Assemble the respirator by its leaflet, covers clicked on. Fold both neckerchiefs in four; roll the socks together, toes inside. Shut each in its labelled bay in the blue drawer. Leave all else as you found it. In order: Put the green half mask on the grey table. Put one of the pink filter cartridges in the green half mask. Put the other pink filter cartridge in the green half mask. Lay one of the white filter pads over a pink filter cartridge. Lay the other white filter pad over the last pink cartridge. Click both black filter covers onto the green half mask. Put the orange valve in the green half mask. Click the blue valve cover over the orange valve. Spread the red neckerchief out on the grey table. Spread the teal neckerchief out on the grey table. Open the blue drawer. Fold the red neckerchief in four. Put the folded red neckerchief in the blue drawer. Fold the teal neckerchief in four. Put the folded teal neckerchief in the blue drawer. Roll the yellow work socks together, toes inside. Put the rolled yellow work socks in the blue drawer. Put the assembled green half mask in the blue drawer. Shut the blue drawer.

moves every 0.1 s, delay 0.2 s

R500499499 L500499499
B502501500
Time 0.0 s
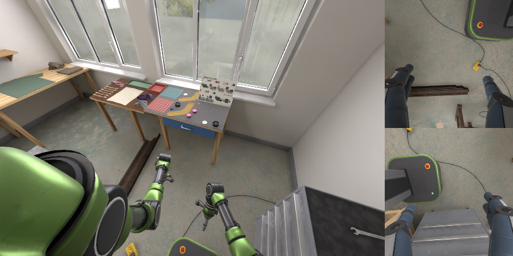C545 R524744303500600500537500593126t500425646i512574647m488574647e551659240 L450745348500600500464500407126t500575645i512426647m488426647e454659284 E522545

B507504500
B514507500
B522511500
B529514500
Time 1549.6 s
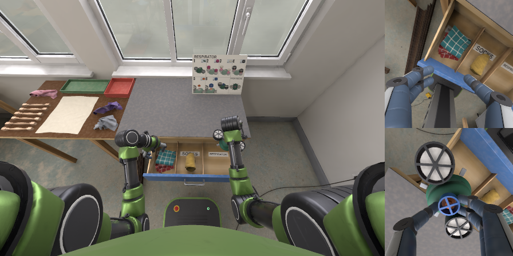C557 R556688347500600500427501432029t500475645i512523646m488520646e554660253 L450684324500600500592500539056t500537645i512464647m488464646e446660237 E500557

R490513475500506500500
R491514476500506500500
R493516480
R494516484500503500500
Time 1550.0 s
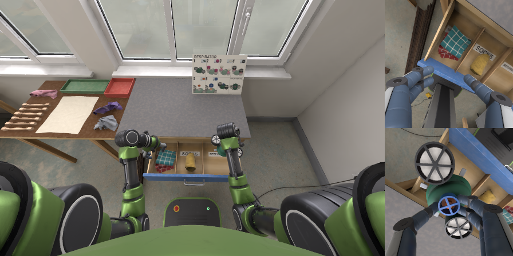C557 R553693339500600500422500437029t500475645i512523646m488520646e555660246 L450684324500600500592500539056t500537645i512464647m488464646e446660237 E500557

R496518489500502500500
R498519492500502500500
R499521494
R499523495
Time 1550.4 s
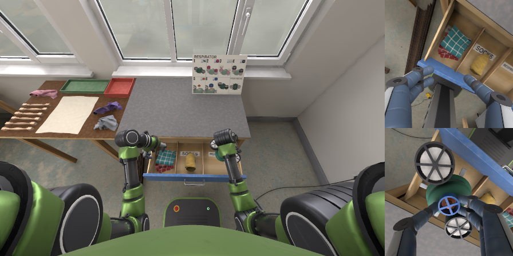C557 R551699335500600500420500440029t500475645i512523646m488520646e556660241 L450684324500600501592500539056t500537645i512464647m488464646e446660238 E500557

R499525496500501500500
R499525496
R499525497t500513496i500486495
R499524497
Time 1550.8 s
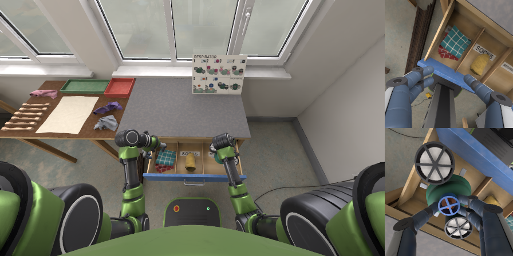C557 R551707333500600500419500441029t500475645i512523646m488520646e556660239 L450684324500600501592500539056t500537645i512464647m488464646e446660238 E500557

R500522498
R500521499
R500520499
R500519499
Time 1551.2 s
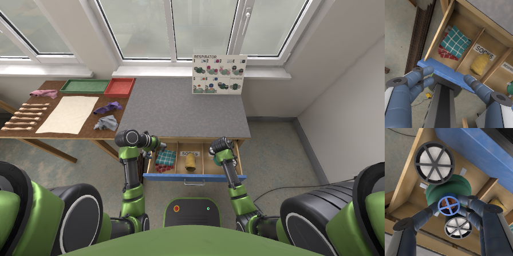C557 R550716333500600500419500441029t500475645i512523646m488520646e557660238 L450684324500600501592500539056t500537645i512464647m488464646e446660238 E500557

R500517499
R500517499
R500516499
R500516499
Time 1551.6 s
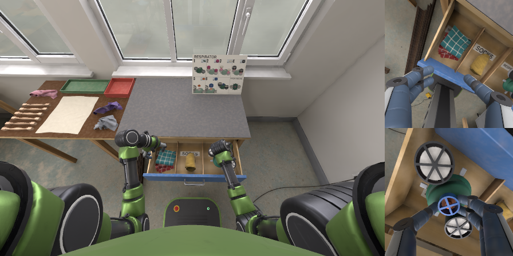C557 R550722333500600500419500441029t500475645i512523646m488520646e557660239 L450684324500600501592500539056t500537645i512464647m488464646e446660237 E500557

R500515499
R500514499
R500514499
R500512499
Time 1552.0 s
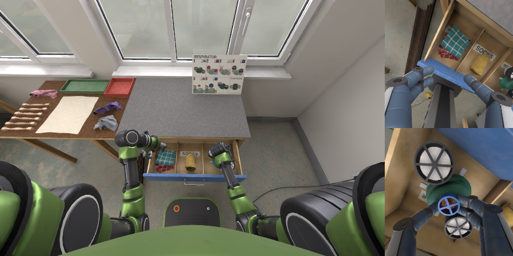C557 R550728333500600500419500441029t500475645i512523646m488520646e557660239 L450684324500600501592500539056t500537645i512464647m488464646e446660238 E500557

R500508500
hold
hold
R500499499
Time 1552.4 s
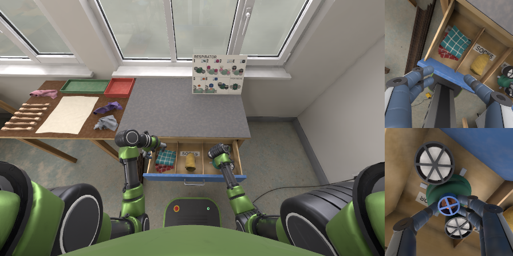C557 R550732333500600500419500441029t500475645i512523646m488520646e556660240 L450684324500600501592500539056t500537645i512464647m488464646e446660238 E500557

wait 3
R500500499
R500502500
R500504500
R500504500
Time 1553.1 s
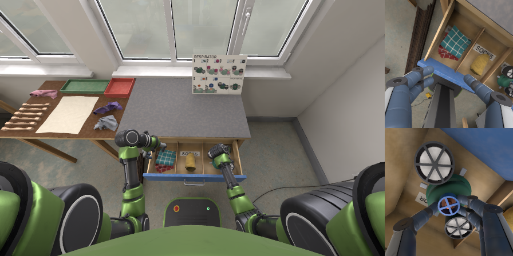C557 R550732333500600500419500441029t500475645i512523646m488520646e556660240 L450684324500600501592500539056t500537645i512464647m488464646e446660238 E500557

R500504499
R500503499
R500503499
R500502499
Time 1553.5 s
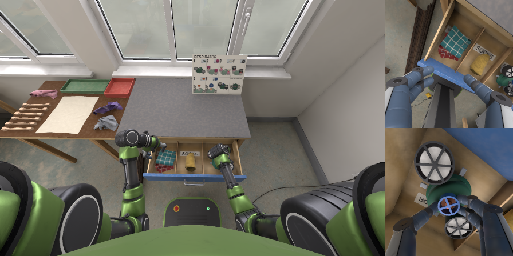C557 R550734333500600500419500441029t500475645i512523646m488520646e556660240 L450684324500600501592500539056t500537645i512464647m488464646e446660237 E500557

R500502499
hold
R500501499
R500501499
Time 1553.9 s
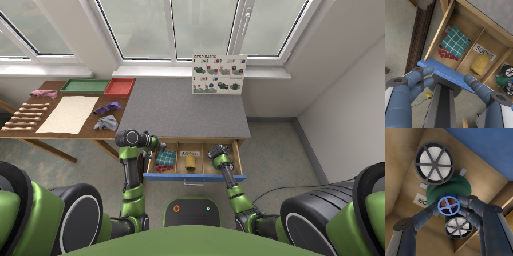C557 R550735333500600500419500441029t500475645i512523646m488520646e556660240 L450684324500600501592500539056t500537645i512464647m488464646e446660238 E500557

R500501499
R500501500
R500501500
R500501500
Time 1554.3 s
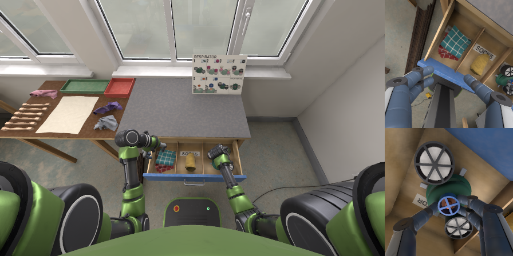C557 R550736333500600500419500441029t500475645i512523646m488520646e556660240 L450684324500600501592500539056t500537645i512464647m488464646e446660238 E500557

R500501499
R500501499
R500501499
R500501499
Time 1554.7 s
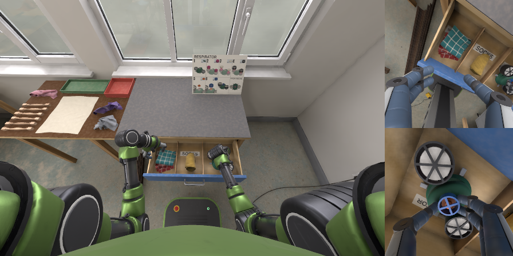C557 R550736333500600500419500441029t500475645i512523646m488520646e556660241 L450684324500600501592500539056t500537645i512464647m488464646e446660237 E500557

R500501499
R500502499
hold
R500499499
hold
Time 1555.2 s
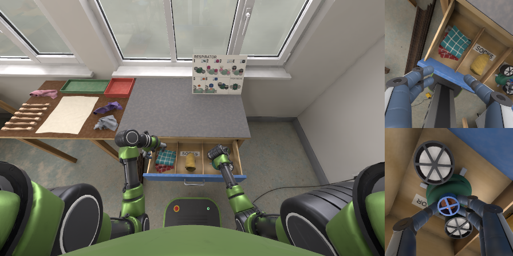C557 R550737333500600500419500441029t500475645i512522646m488520646e556660241 L450684324500600501592500539056t500537645i512464647m488464646e446660238 E500557

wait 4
Rt500508498i500492498m500493498
Rt500501500i500499500m500499500
Rt500499500i500501500m500501500
R501500499t500498500i500502500m500503500
Rt500497500i500503500m500504500
Rt500494500i500506500m500509500
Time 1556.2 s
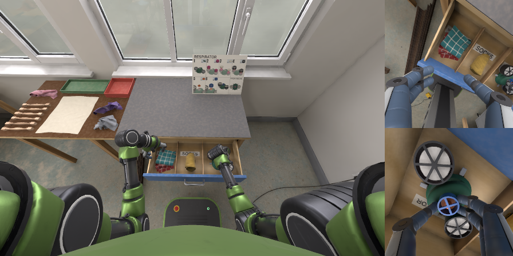C557 R550737333500600500419500441033t500472646i512524646m488521646e556660241 L451684324500600501592500539056t500537645i512464647m488464646e446660238 E500557

Rt500493500i500509500m500512500
hold
Rm500505500
Ri500502501m500502500
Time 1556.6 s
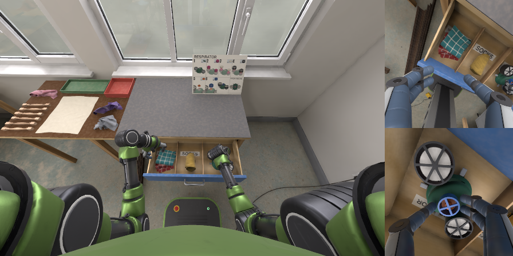C557 R551737333500600500419500441049t500466645i512532646m488532647e556660241 L450684324500600501592500539056t500537645i512464647m488464646e446660238 E500557

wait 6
R500498499
R500496499
R500493499
R500489499
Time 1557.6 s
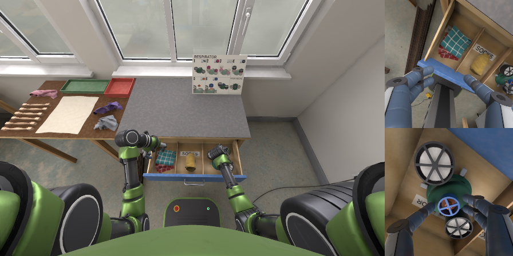C557 R551736333500600500419500441052t500465645i512534647m488534647e556660241 L450684324500600501592500539056t500537645i512464647m488464646e446660238 E500557

R500486500
R500482500
R500479500
R500476499
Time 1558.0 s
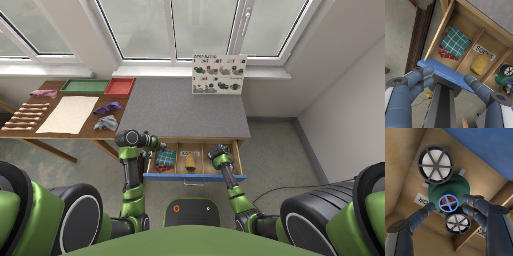C557 R550732333500600500419500441052t500465645i512534647m488534647e556660240 L450684324500600501592500539056t500537645i512464647m488464646e446660238 E500557

R500475499
R499474498
R498473498
R497472497
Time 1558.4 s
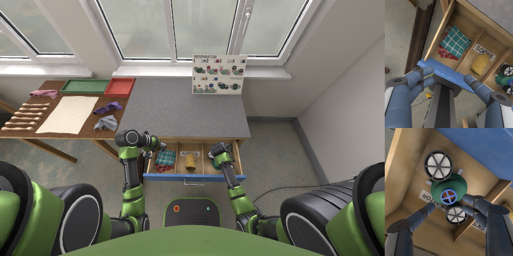C557 R550724333500600500419500441052t500465645i512534647m488534647e557660239 L450684324500600501592500539056t500537645i512464647m488464646e446660238 E500557

R497470496
R496469495
R496472495
R497482496
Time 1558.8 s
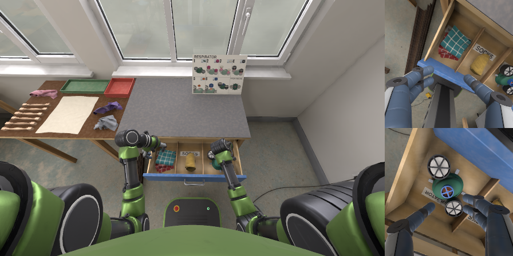C557 R549714332500600500419500441052t500465645i512534647m488534647e557660238 L450684324500600500592500539056t500537645i512464647m488464646e446660238 E500557

hold
hold
hold
hold
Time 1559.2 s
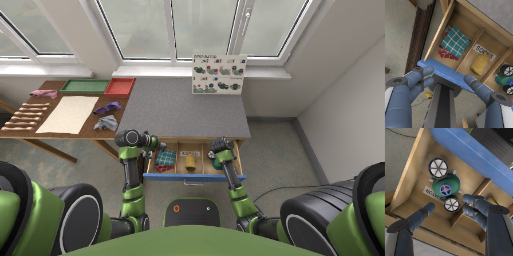C557 R549710331500600500419500441052t500465645i512534647m488534647e557660237 L451684324500600501592500539056t500537645i512464647m488464646e446660238 E500557

hold
hold
R501499500
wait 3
R497497496501499499500t500505500i500494500m500495500
R494494492501498499500
R491492489502496498500t500505500m500495500
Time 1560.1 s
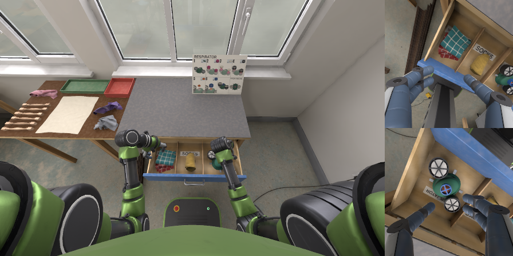C557 R549710331500600500419500441050t500466645i512533647m488533647e557660237 L450684324500600501592500539056t500537645i512464647m488464646e446660238 E500557

R489491487502495497500t500505500i500494500m500495500
R488492486503494497500t500505500m500495500
R487493485503493497500t500504499i500496499m500497499
R486494485503493497500t500502500i500499500m500498500
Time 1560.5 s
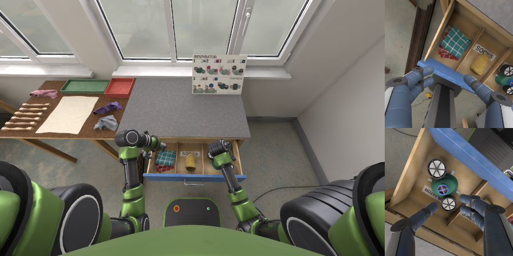C557 R545707327503600503423504437037t500472646i512526647m488527647e559660234 L450684324500600501592500539056t500537645i512464647m488464646e446660238 E500557

R486495484503492496500
R485496484504492496500
R485497482504492496500
R483498481504491496500
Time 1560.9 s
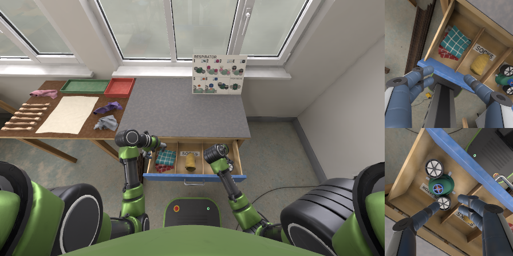C557 R540705322508599507429510430034t500474645i512525647m488525646e563659230 L450684324500600500592500539056t500537645i512464647m488464646e446660238 E500557

R483499480505490496500
R481500479506489496500
R479501477506488496500
R477501475507488496500
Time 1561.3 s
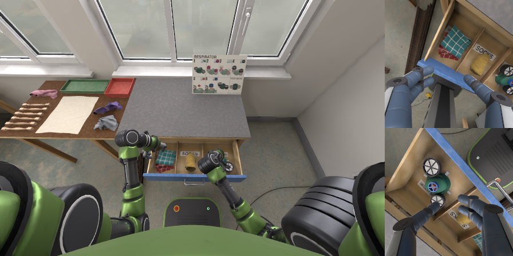C557 R533705315512598515440519423034t500474645i512525647m488525647e569658226 L450684324500600500592500539056t500537645i512464647m488464646e446660238 E500557

R476501474507487496500
R476501473508487496500
R476502473508486496500
R476502474509486496500
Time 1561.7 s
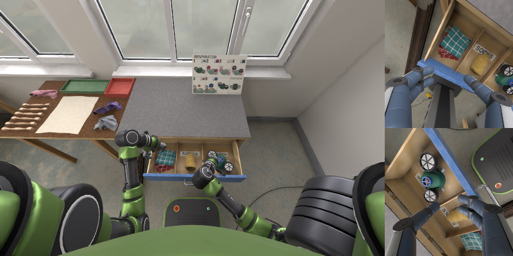C557 R526705308514596524451528417034t500474645i512525647m488525647e577656226 L450684324500600501592500539056t500537645i512464647m488464646e446660238 E500557

R478503474509487496500
R479504475509487496500
R480505475509488497500
R480508475509488497500
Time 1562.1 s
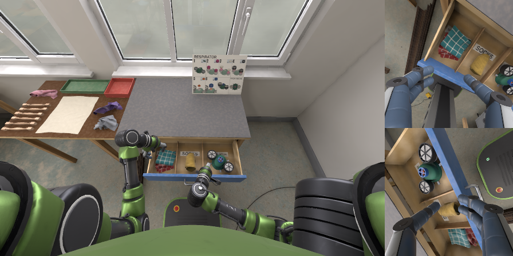C557 R518706300514592537467540415034t500474645i512525647m488525647e584655232 L450684324500600501592500539056t500537645i512464647m488464646e446660238 E500557

R480512474509488498500
R480516475510487498500
R481518476510488498500
R484519479510489498500
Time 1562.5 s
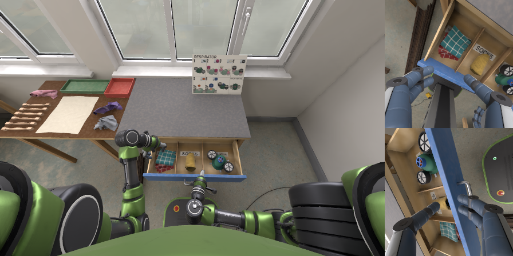C557 R511710292511586549481551416034t500474645i512525647m488525647e586655241 L450684324500600501592500539056t500537645i512464647m488464646e446660238 E500557

R486519482509490499500
R490520487508492499500
R493519491507494499500
R495519494507495500500
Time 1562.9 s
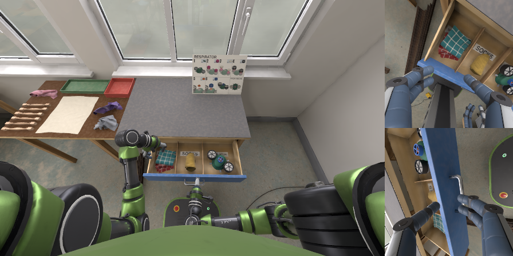C557 R506716286506580560492560421034t500474645i512525647m488525647e583656247 L450684324500600501592500539056t500537645i512464647m488464646e446660238 E500557

R496518496507496500500
R497519497507497500500
R497519497506497500500
R498519497506498500500
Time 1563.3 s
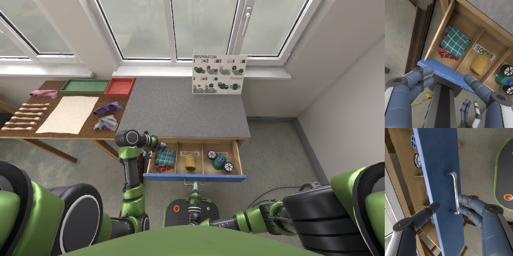C557 R505722285504574567496567426034t500474645i512525647m488525647e579657248 L450684324500600501592500539056t500537645i512464647m488464646e446660238 E500557

R499518498505498500500
R499513499
hold
hold
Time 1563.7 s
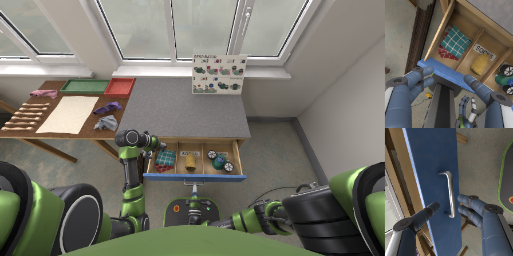C557 R504728284502570572498572430034t500474645i512525647m488525647e575658248 L450684324500600501592500539056t500537645i512464647m488464646e446660238 E500557

hold
hold
R500504501503500500500
R500508504505500499500
R500510505506500499500
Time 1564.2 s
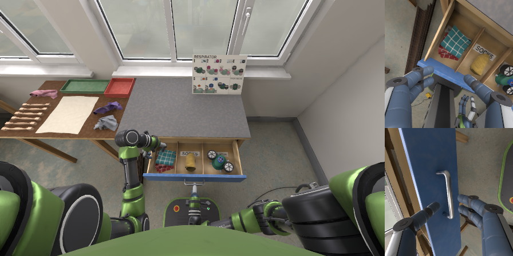C557 R504729284502569572498572431034t500474645i512525647m488525647e574659248 L450684324500600501592500539056t500537645i512464647m488464646e446660238 E500557

R500509506506500500500
R501508506506500500500
R501508506505500500500
R500508505505500500500
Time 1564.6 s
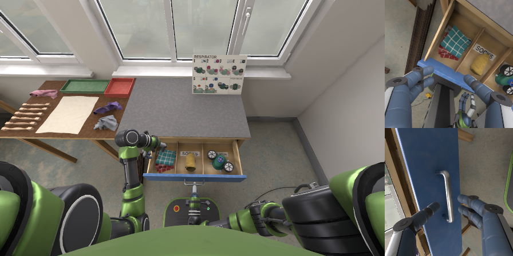C557 R504732287502564577498577436034t500474645i512525647m488525647e570659247 L451684324500600501592500539056t500537645i512464647m488464646e446660238 E500557

R500507505505500500500
R500506505504500500500
R500505505504500500500
R501505504504500500500
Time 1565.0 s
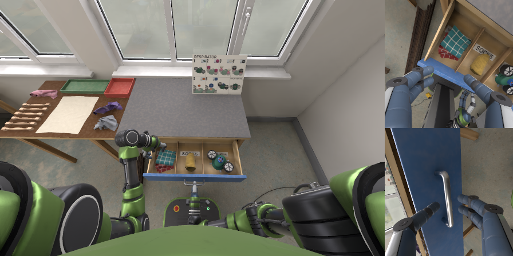C557 R504735289502559580498580441034t500474645i512525647m488525647e566660246 L450684324500600501592500539056t500537645i512464647m488464646e446660238 E500557

R501504504
R500503502502500500500
R500501501
hold
